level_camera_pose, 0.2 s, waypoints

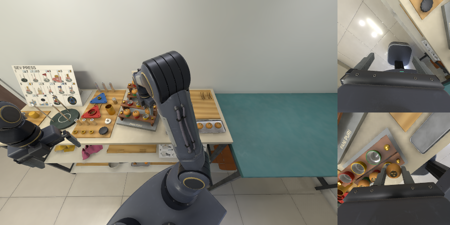R -123 543 471, 1 100 -1, 75 -1 -66, 43. L -406 438 163, 0 100 0, 75 0 66, 110. Base. Head -41 50. Camera 687, 0 77 64, 100 0 0
R469636368501600499575499434043 L399609291500600500575500566110 B500500500 E500500

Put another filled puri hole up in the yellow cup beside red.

R463638368500600499574499433041 L398609291500600500575500566110
